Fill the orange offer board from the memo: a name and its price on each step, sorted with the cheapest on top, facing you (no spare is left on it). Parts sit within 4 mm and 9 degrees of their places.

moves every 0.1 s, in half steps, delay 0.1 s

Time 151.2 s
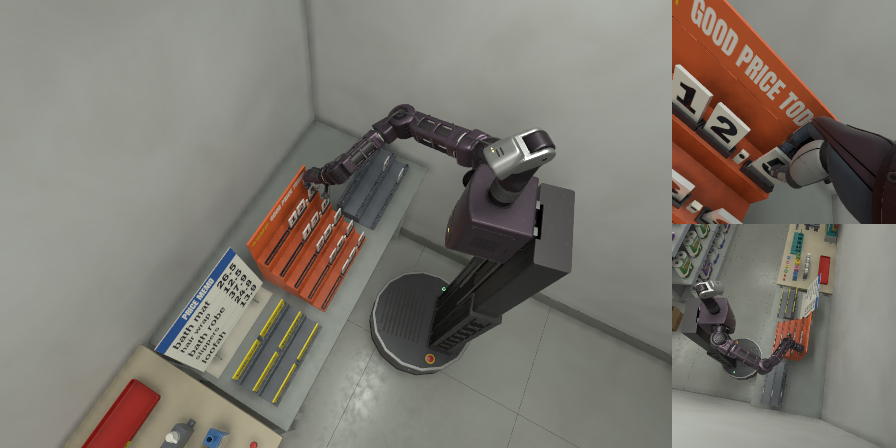C563 R473802436494600506412492546001t513531605i520545606m505545606r492536547l482535543e551737457

R501510496
hold
R501502498i499494498m500496499
hold
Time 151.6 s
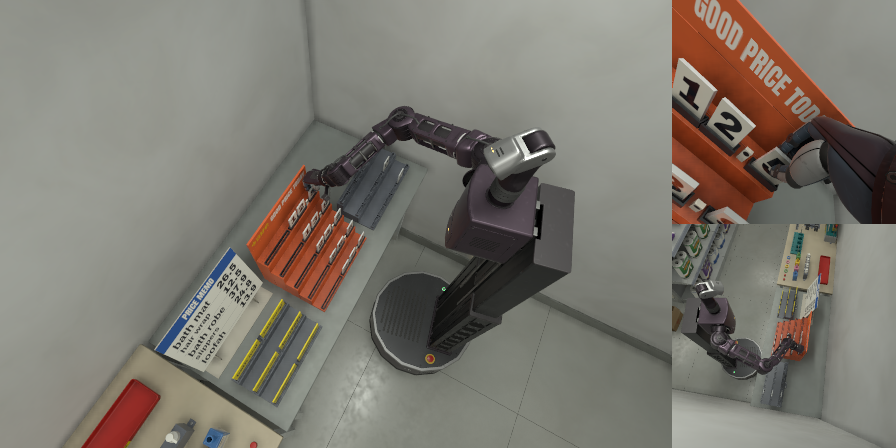C563 R473804436494600506412492546001t513531605i520545606m505545606r492536547l482535543e551738457

hold
R503498499t501508497i498495498m500497498
Rt500504499i499498499m500499499
R501496498t500499500i500501500m500501500
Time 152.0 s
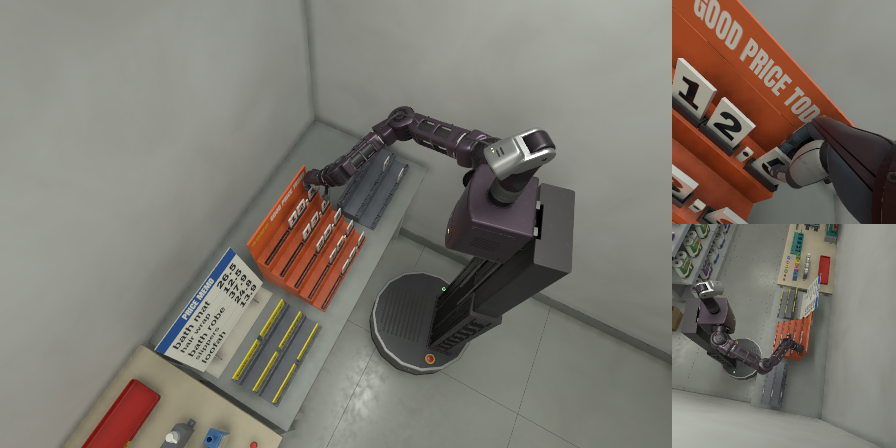C563 R473804436494600506412492546001t513531605i520545606m505545606r492536547l482535543e551738457

R501492496t500497500i501503500m500503500
R504478495t500496500i500505500m500505500
R508462496t500488500i500514500m500514500r500500502l500500502
R521460492t500491500i500511500m500512500r500499503l500499503
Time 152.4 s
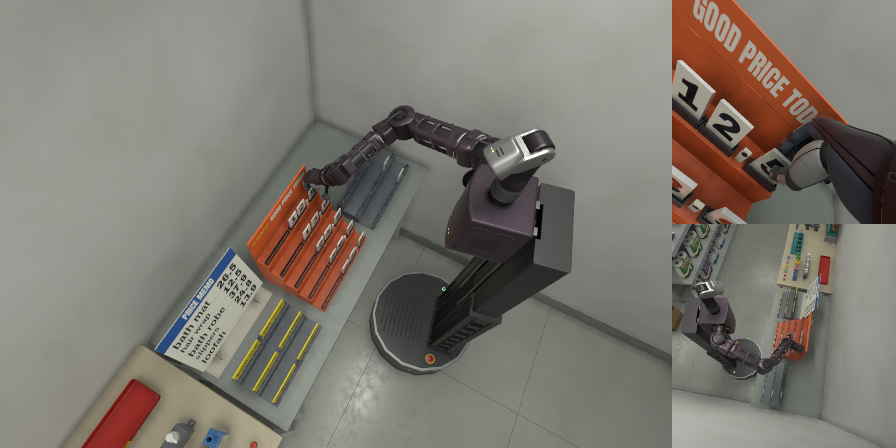C563 R473801436494600506412492546009t513527605i520549606m505549606r492536547l482535543e551736458

R539472490t500494500r500498504l500498505
R561504487499502502500m500502500r500499505e530500525
R581534485499504502500l500500503
R592552482499506502500r500500503l500500501
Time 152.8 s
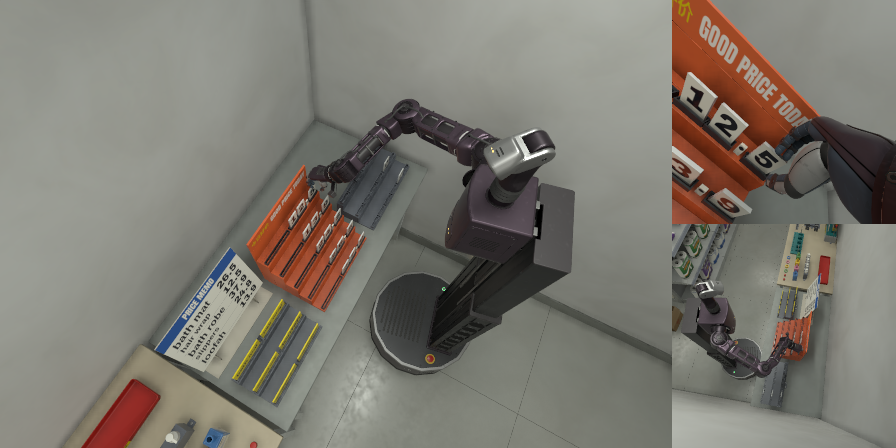C563 R480797434493600506412491547027t513520605i520558606m505559606r492534552l482533547e555735462

R591554480501506504500l501500501
R591554480501506504500r500500502
R591556480501504503500t500501500l500500501e541534509
R590556482501504503500l500500501e540532507
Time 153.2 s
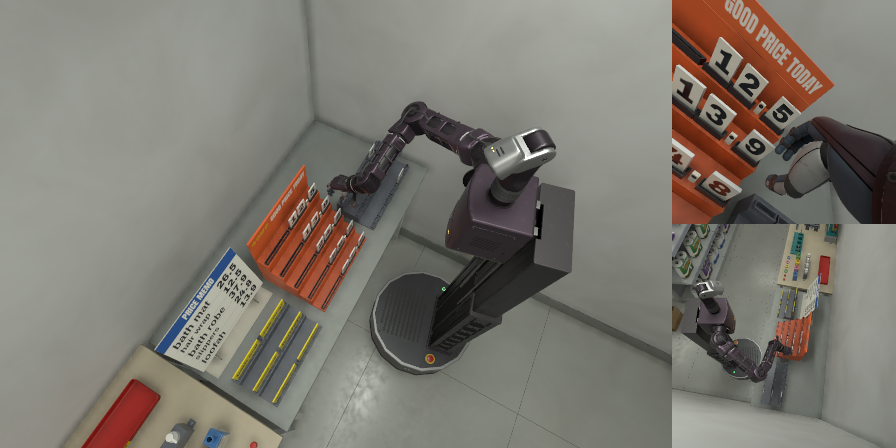C563 R501809431490599506415489551027t513519605i520558606m505559606r492534555l482533549e567744465

R586552482501504503500e539534502
R574544487499504502500e535530501
R559534488
R549530487e544538496
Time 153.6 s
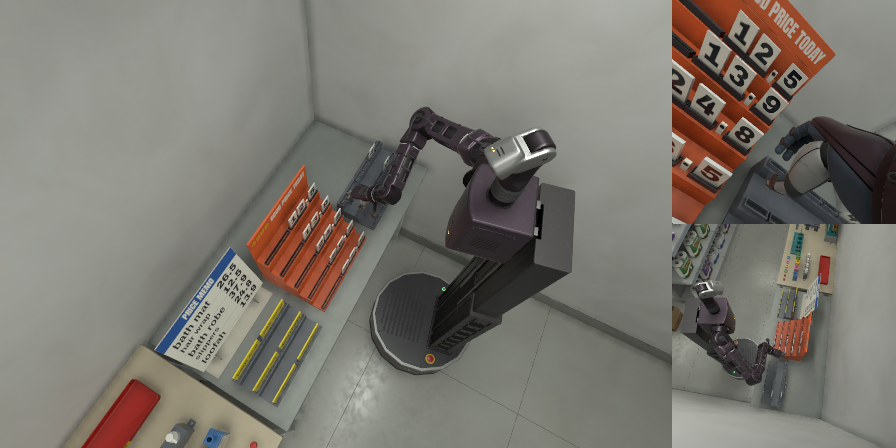C563 R516819428489599507416487553026t513520605i520558606m505559606r492534556l482533550e572749466

R546528490500502500500e571558490
R547528492e573554489
R538522494e549530493
R518512496
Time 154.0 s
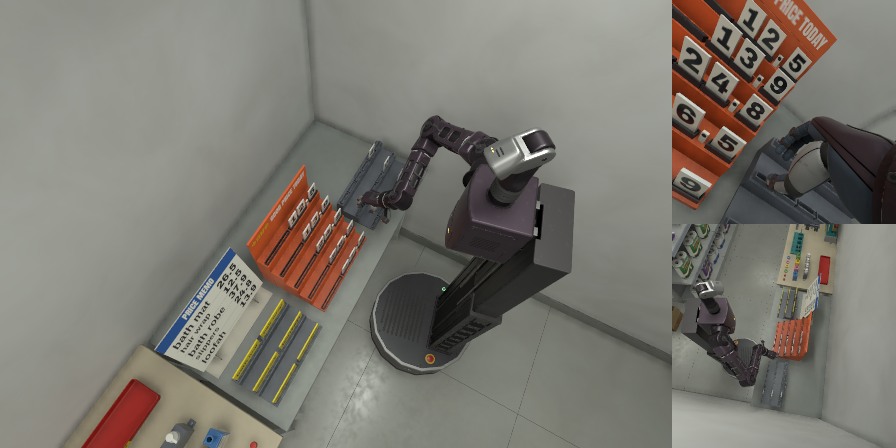C563 R526825426489599507417487554026t513520605i520558606m505559606r492534556l482533550e584759464

R503504497502500501500
hold
hold
hold
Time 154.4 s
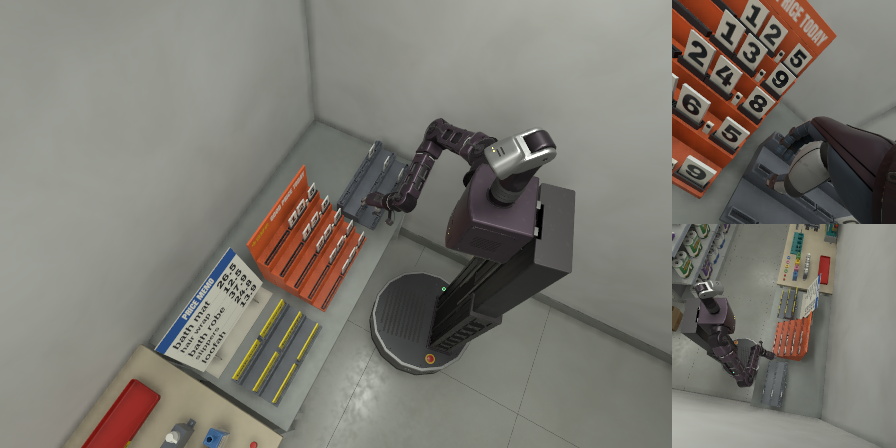C563 R529826426488599507417486553026t513520605i520558606m505559606r492534556l482533550e587760464

hold
hold
B500502500
B501508501
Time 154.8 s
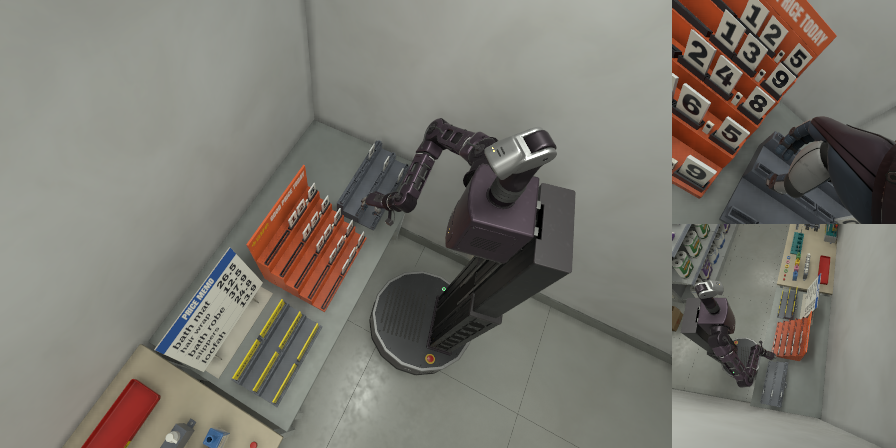C563 R529826426488599507417486553026t513520605i520558606m505559606r492534556l482533550e587760464

B502517501
B503526502
B504535503
B505543504
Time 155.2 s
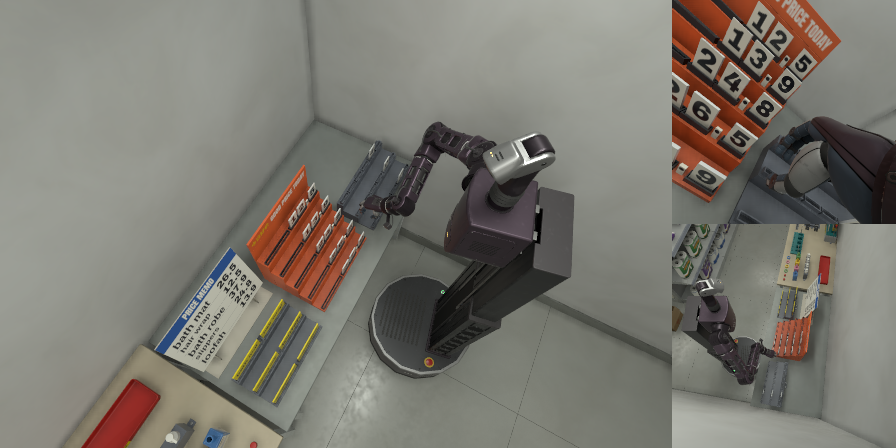C563 R525826418488599507416486553026t513520605i520558606m505559606r492534556l482533550e581760454

B506549504
B507555504
B508561504
B508565505
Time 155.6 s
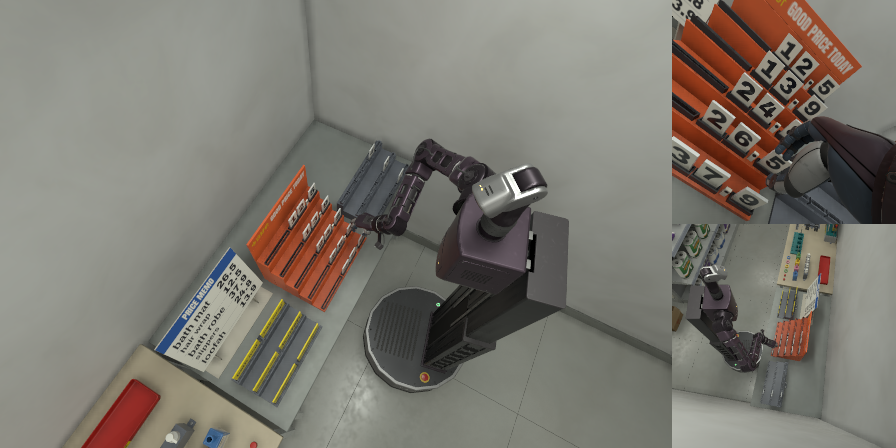C563 R517826400488599507416486552026t513520605i520558606m505559606r492534556l482533550e574760439

B508569506
B508570506
B509571505
B509571505
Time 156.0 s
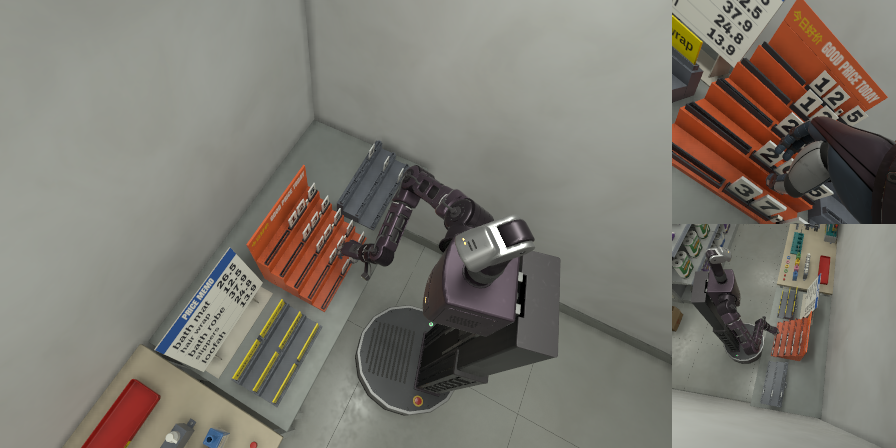C563 R502826368488599507415486551026t513520605i520558606m505559606r492534556l482533550e557760405

B508570506
B508566506
B508562505
B507558504
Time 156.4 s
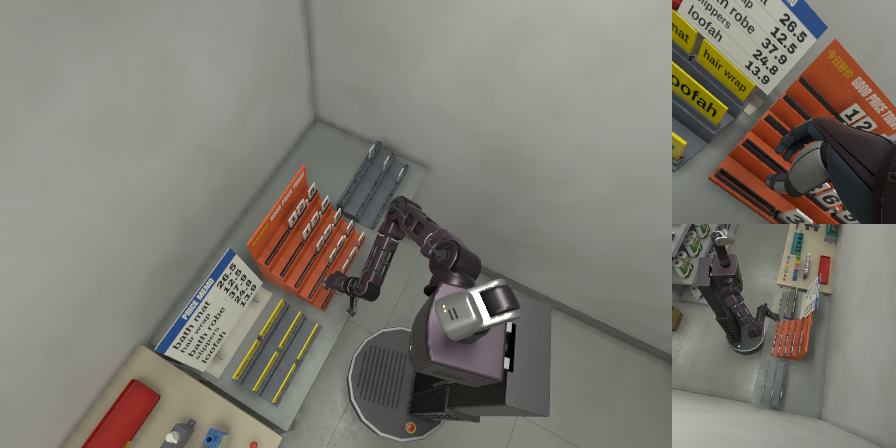C563 R490826340488599507414486549026t513520605i520558606m505559606r492534556l482533550e545760378

B506552504
B505546504
B505538503
B504530502
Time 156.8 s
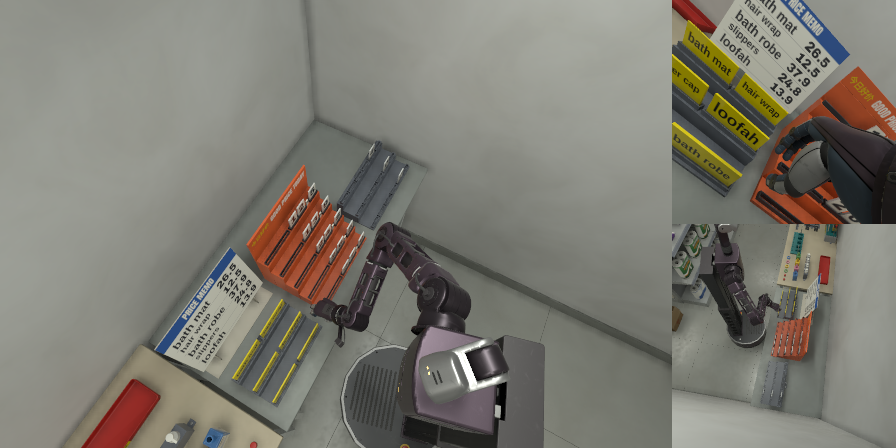C563 R482826321488599507414486548026t513520605i520558606m505559606r492534556l482533550e538760363

B503521501
B501512501
hold
hold
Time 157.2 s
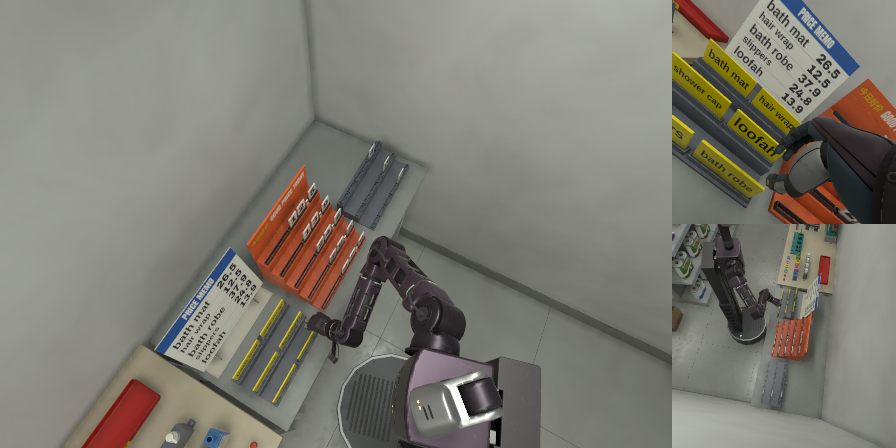C563 R478826311488599507413486548026t513520605i520558606m505559606r492534556l482533550e534760353

hold
hold
hold
R494520498
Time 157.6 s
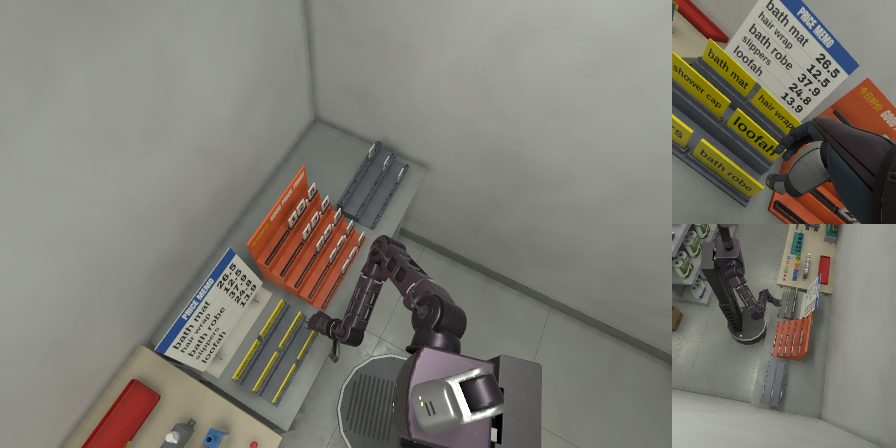C563 R479826312488599506413486548026t513520605i520558606m505559606r492534556l482533550e534760354

R488542504
R482568509
R480580508
R486574504e489526471
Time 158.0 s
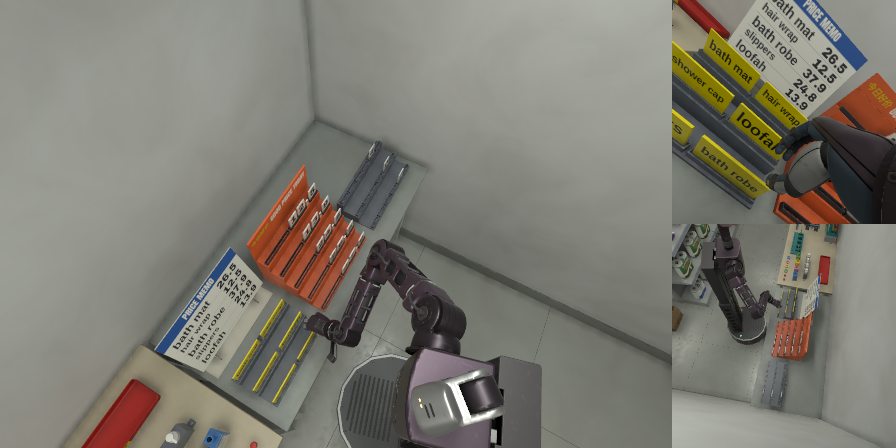C563 R476836313488599507413486548026t513520605i520558606m505559606r492534556l482533550e533765349

R494550500
R499526497
hold
hold
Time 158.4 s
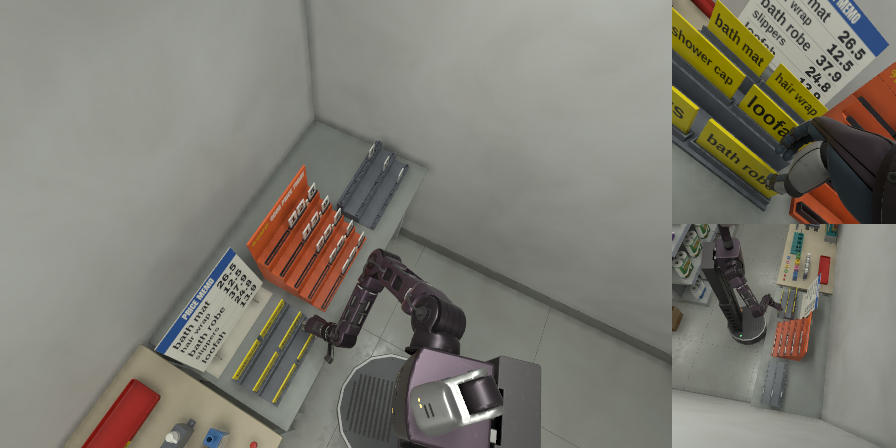C563 R474846314488599507413486548026t513520605i520558606m505559606r492534556l482533550e532767346

hold
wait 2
R498500499
hold
hold
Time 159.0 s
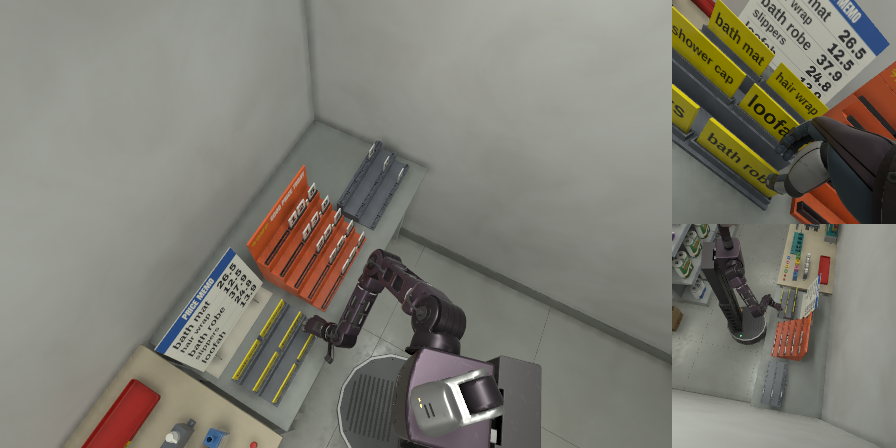C563 R474846314488599507413486548026t513520605i520558606m505559606r492534556l482533550e532767346

R500498500
hold
hold
R503516499t500506500i499494500m500493500
R504532501502500501500
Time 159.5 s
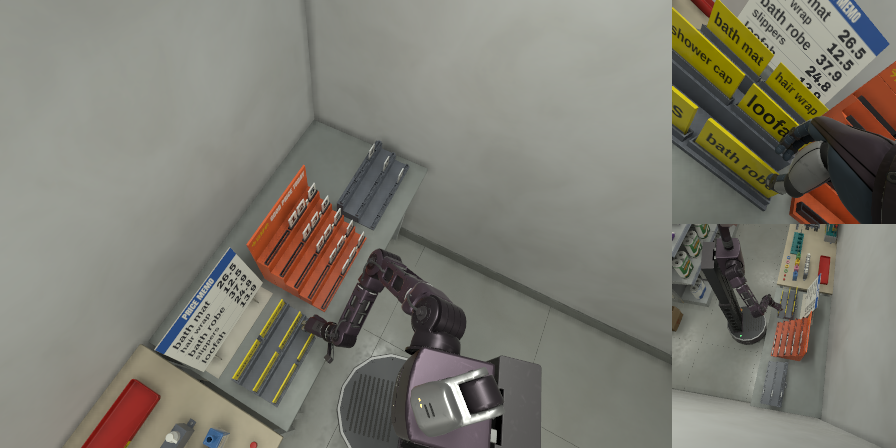C563 R474847314488599506413486548024t513521605i520557606m505558606r492534556l482533550e532768346

R504540501t500506500i500494500m500493499
R501540498t500505500i500494500m500493499
R501526498t499505500i500494500m500494500
R499510497t499505500i500494500m500495500
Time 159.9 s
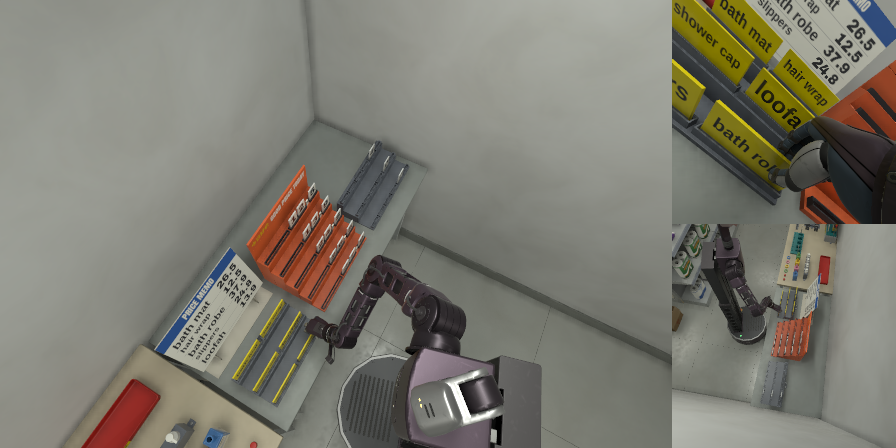C563 R475854314488599507413486548008t513529605i520549606m505548605r492534556l482533550e532771342

Rt500506500i500493500m500494500
Rt500506500i500494500
Rt501504499i499497499m500498499
Rt501509496i499497498m499497497r500500498l500500499
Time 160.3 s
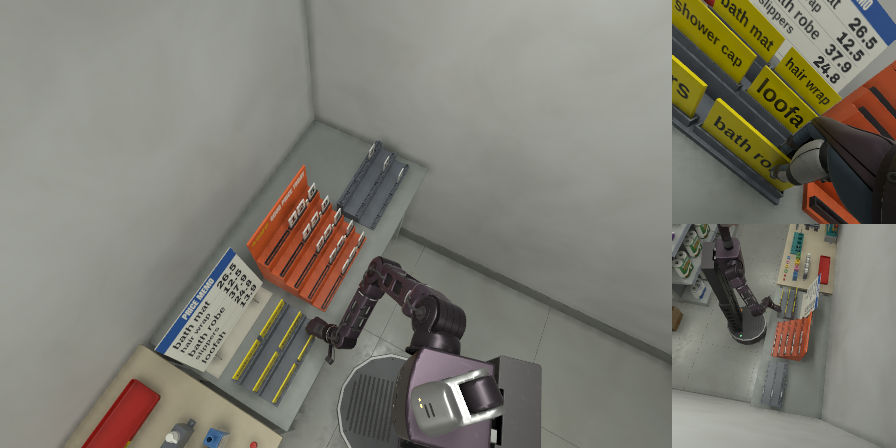C563 R475854314488599507413486548002t512531606i521545606m506545606r492534556l482533550e532771342

R500502500t502514494i498495497m499495496l500500498
Rr500500497l501500498
Ri498493497m500493497l501500498
R501496498r500500498l501500498
